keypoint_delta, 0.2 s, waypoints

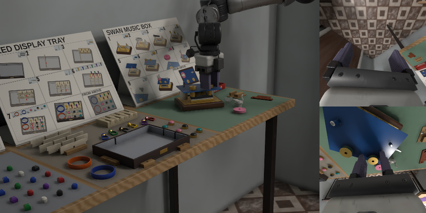R 158 395 1548, 0 100 0, 68 0 74, 35. L 698 247 1419, 0 100 0, -99 0 14, 94. Base. Camera 479, -1 29 96, 100 3 0

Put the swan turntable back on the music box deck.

R503485498490500489509500513
